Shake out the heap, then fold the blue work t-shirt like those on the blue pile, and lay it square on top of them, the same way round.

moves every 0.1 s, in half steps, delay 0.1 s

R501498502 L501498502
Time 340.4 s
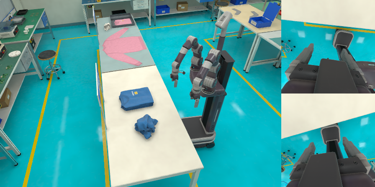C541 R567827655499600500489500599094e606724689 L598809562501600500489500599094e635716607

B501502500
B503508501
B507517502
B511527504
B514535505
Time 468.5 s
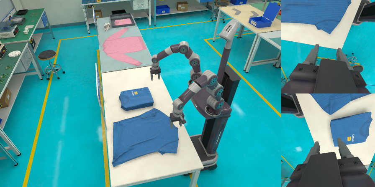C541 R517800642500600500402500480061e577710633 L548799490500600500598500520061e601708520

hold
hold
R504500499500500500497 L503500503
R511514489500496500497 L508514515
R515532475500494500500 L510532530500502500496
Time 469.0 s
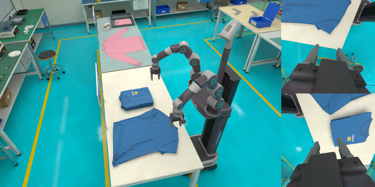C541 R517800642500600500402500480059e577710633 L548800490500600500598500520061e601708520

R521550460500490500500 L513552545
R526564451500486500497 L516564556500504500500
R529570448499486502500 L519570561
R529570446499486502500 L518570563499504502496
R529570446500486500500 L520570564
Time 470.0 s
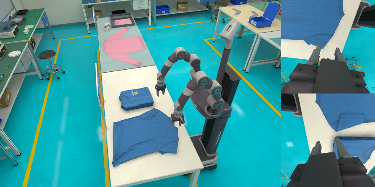C541 R529833617500600501409500458051e568719622 L556833519500600500599500515049e590715527

R527570447498486501500 L518572563
R527568447499486502500 L519570561501504502497
R524558457499488502500 L515558552
R519542468498492499500 L512542539502502501500
R511522482498496499500 L507522521
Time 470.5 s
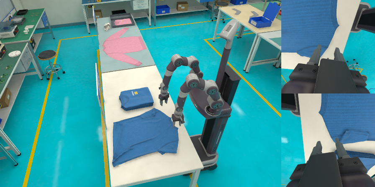C541 R536851603500600501415500447047e561730611 L560851534500600500599500512046e578726535

R504506493 L504506507
hold
L502498501
hold
hold
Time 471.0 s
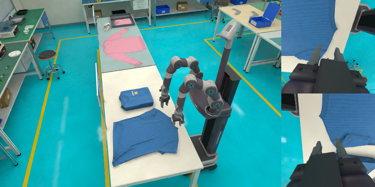C541 R537854601500600500416500445047e560732609 L561854537500600500599500511046e576729537

R500498500 L499498502
L498498501
hold
hold
hold
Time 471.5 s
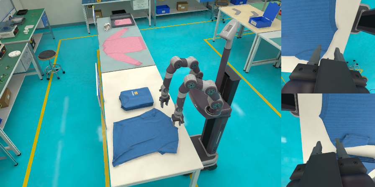C541 R537854601500600500416500445047e560732609 L560854537500600500599500511046e576729537

R503522497 L505522504
R504546493 L507546506
R505566491 L508568508
R505578491 L509578511
R506580493 L511580511
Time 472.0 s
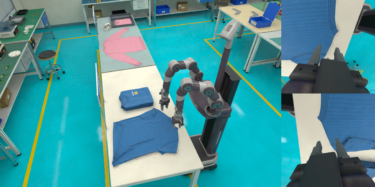C541 R537865599501600500416501445047e556740607 L561866539500600500599500512046e571736538

R505574495 L508574508
R505560497 L505562504
R502548499 L504548501
R502534499 L502534501
R502522501 L502522501
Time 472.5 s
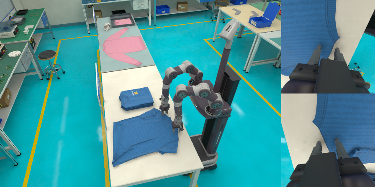C541 R538883598501600500417501445047e550756603 L563883540500600500599500511046e563754540

R504510501 L502510501
hold
hold
hold
hold
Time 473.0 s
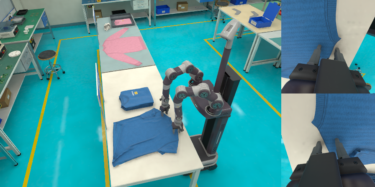C541 R537883598499600499416499445046e549758603 L563884540499600500599501512046e562757540

R504506501502500499488 L502502501501500498489
R504502501502500499476 L502502501501500498477
hold
hold
hold
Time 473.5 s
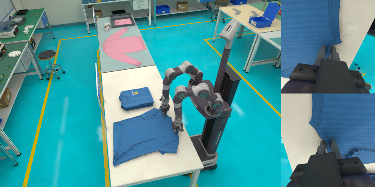C541 R537883598499600499416499445023e549758603 L562884540499600500599501512023e562757540

L504502499
R506502502501500496490 L504502499498500499490
L504502499498500499490
R503502503501500498497 L504502501501500498497
hold
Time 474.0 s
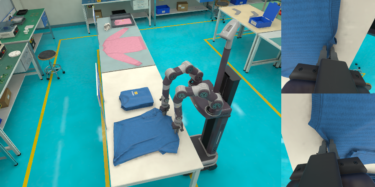C541 R537883598500600500416500445011e549758603 L562884540499600500599501511012e562757541

hold
hold
hold
R504502501500500500495 L504502499500500500494
R504502501500500500495 L504502499500500500494
hold
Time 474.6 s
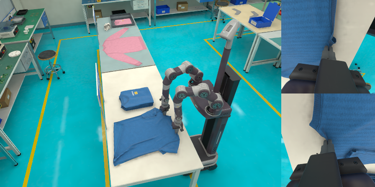C541 R537883598500600500416499445003e549758603 L562884540500600500599500512004e562757540

hold
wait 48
R508496502 L506496502
R511490505 L512488503
R515484506 L517484505
R521480508 L521482508
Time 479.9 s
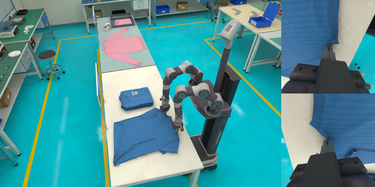C541 R538883598500600500416500445003e550757603 L563883540500600500599500512003e563756541

R525486509 L526488509
R528494512 L528494510
R529500514 L530500510
R531500515 L530500510
R532498513 L533500509
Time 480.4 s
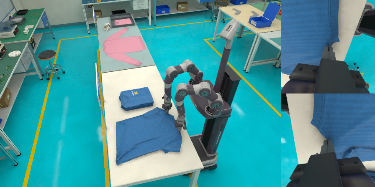C541 R544880601500600500416500445003e552754604 L570881543500600500599500512003e565754544

R532498513 L533500509
R530502512e503500503 L530502510e495510517
R526506511 L526506509
R521510508 L521510508
R517512507 L515512504
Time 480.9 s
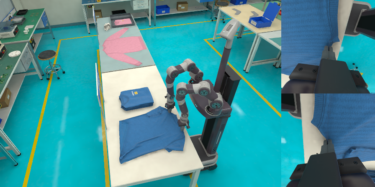C541 R552881604500600500416499445003e553754605 L577882545500600500599500512003e565756548

R510506503 L510508503
hold
hold
hold
hold
R509498505500500500515 L510498503500500500514
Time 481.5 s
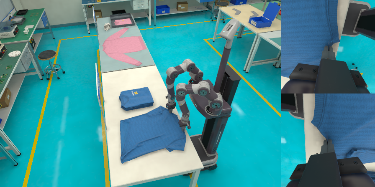C541 R554883605500600500416500445003e553756605 L579883546500600500599500512003e565758549

R516492511500500500526 L518492503500500500526
R514472510 L516472502
R509450505 L512450501
R504436501502506501500 L501434498500498500500
R501432498502514501505 L492430492500496500503
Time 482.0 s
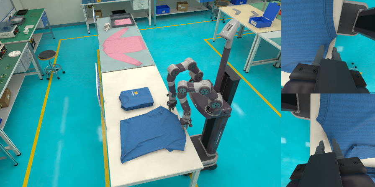C541 R556875607500600500416499445029e554750606 L582876546500600500599500512029e567752550

R496440493501522498500 L478440483500494500500
R494452492501530498500 L468452479501492498500
R492458492500534500500 L459458474501492498500
R492460490500534500505 L455458473500492500503
R492462490500534500500 L454458471498492501500
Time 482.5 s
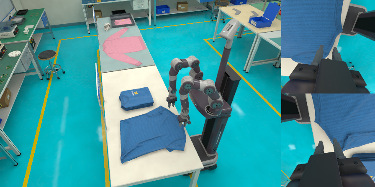C541 R555861605500600500405500467039e561736608 L574862541500600501598500518035e572736542

R491462489500534500500 L452460470498492499500
R489462487500534500500 L448462469500492500500
R487464486500534500505 L447464467500490500503
R489466487502534499500 L446464462500492500500
R489468487500534500500 L442466461500492500500
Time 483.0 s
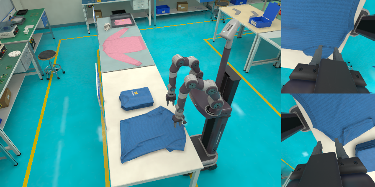C541 R551852602500600500400500499044e563727607 L560852533500600500597500526038e576727535

R489470487500534500500 L440468461499492502500
R489470487500534500505 L436468460498492501503
R485470486500534500500 L431468458498492499500
R485472486500534500500 L427470457500490500500
R484474483500534500500 L425472455499490502500
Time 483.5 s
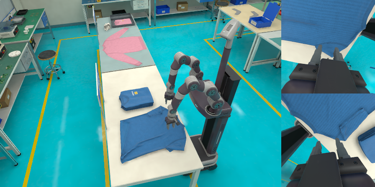C541 R548844598500600500405500530049e567721607 L542844522500600500595499532041e576725528

R486476482500534500505 L424474452499492502503
R486478482500534500500 L422476452500492500500
R486480484500534500500 L420478451498492499500
R485484486500528500500 L431482456498494501500
R489488489500520500500 L447486467499494502500
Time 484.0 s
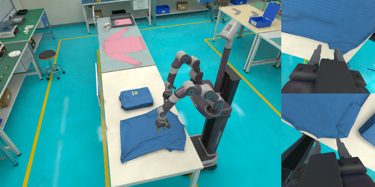C541 R544838593500600500418500558054e570718607 L521838509501600500592499540044e570731522

R495492495500512500500 L472492482
L491496495
R504498501
hold
hold
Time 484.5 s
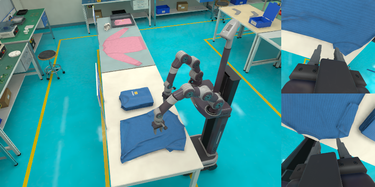C541 R542837592500600500423500564054e570718606 L516837505500600500591500542044e568735519

L502498501
R502500501
hold
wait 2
B503501493
R501500502 B510503481
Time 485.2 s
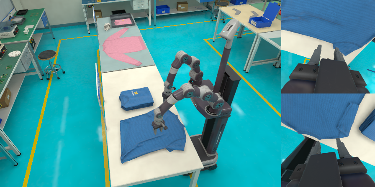C541 R542837592500600500423500564054e570718606 L516837505500600500591500542044e568735519

R499500502 B518506466
B525508452
B531510441
B535511433
B538511427
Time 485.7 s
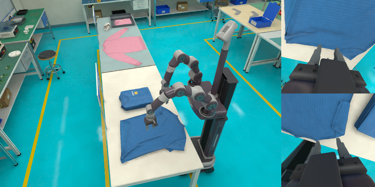C541 R535837600500600500432500574054e564718610 L497837518500600500596500529044e550735524

B539511425
B539511427
B536510431
B532509438
B526508449
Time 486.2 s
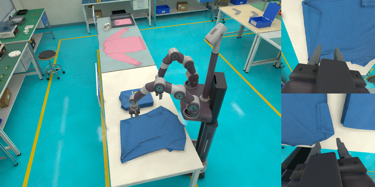C541 R523837618500600500454500589054e554718620 L464837549500600500600500502044e518735541

B520507462
B512504476
B505502490
hold
hold
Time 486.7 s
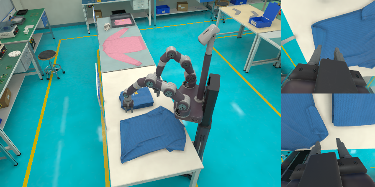C541 R519837627500600500466500594054e551717625 L453837566500600500599500490044e505734552

hold
hold
hold
hold
hold
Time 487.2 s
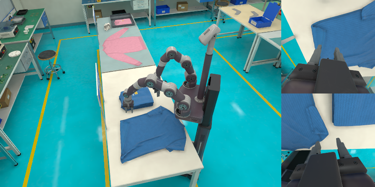C541 R520837627500600500465500594054e551718625 L453837565500600500600500490044e505735551

L502500501
L497520503
L490542508499500502500
L485564510501498504500
L482578514500498506500
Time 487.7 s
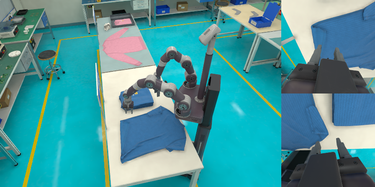C541 R520837627500600500465500594054e551718625 L452841566500600500600500490044e503738552

L482584514500498506500
L484582512500498506497
L485578510500498506497
L487574511500500506500
L490566508500500506500
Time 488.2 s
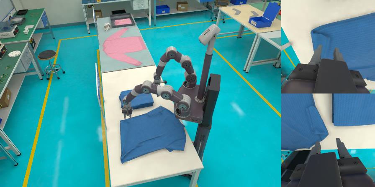C541 R520837627500600500465500594054e551718625 L447863569496600500600504492041e496755556

L495558505
L499548502
L500542500501500502500
L500532500
L502520501
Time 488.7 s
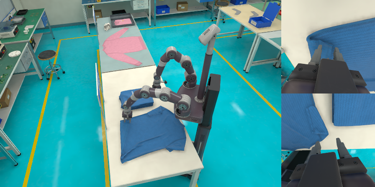C541 R520837627500600500465500594054e551718625 L445878570493600500599507492041e494768557

L502510499
hold
L502498501
hold
hold
hold
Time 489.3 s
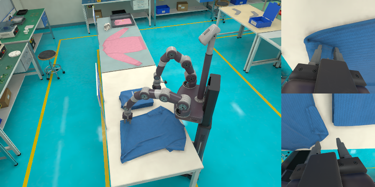C541 R520837627500600500465500594054e551718625 L445881571493600501599507492041e493771557

hold
L502502499
L502506499
hold
L502500501
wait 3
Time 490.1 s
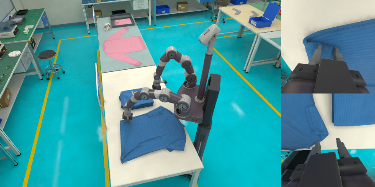C541 R520837627500600500465500594054e551718625 L445883570493600501599507492041e493772557

hold
L502500501
hold
L502500499
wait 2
L502498501
L500498500500500500492
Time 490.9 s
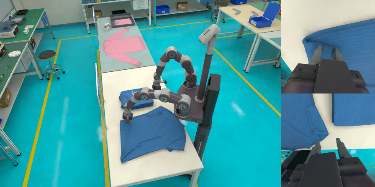C541 R520837627500600500465500594054e551718625 L445883570493600501599507492041e493773557

L498498501
L496498501500500500492
L494498500
L494498500500498500490
L494498500500498500490
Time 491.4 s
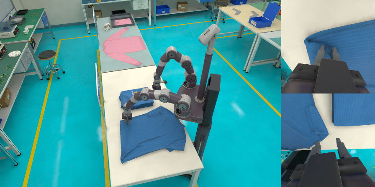C541 R520837627500600500465500594054e551718625 L444883571493600501599507492016e493774557

L494498500500500500492
L494498500499502502492
L494498500499500502495
L494498500
L494498500
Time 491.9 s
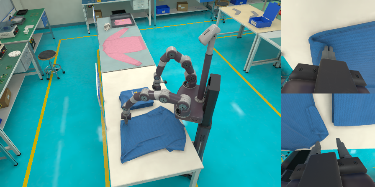C541 R520837627500600500465500594054e551718625 L441883571493600500599507493003e493775557

hold
hold
hold
L502496501
R502498501e504504501 Le498502499
Re510506501 Le500504500
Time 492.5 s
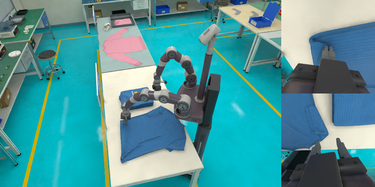C541 R520837627500600500465500594054e551718625 L441883571493600500599507493003e492776557

R502496501e517510498 Le501504498
Re521512499 Le501504498
Re523516498 Le502506499
Re523518498 Le502508499
R501498498e523518498 Le502508499
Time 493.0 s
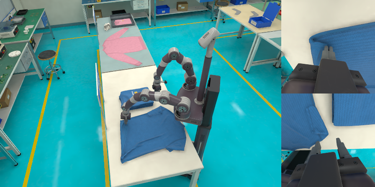C541 R520837627500600500465500594054e556720625 L441883571492600500599508493003e493776557

Re521518499 Le502508499
R502500501e519518499 Le502508499
R502500501e518518501 Le502508499
Re519520499 Le505510497
Re519520499 Le505512497
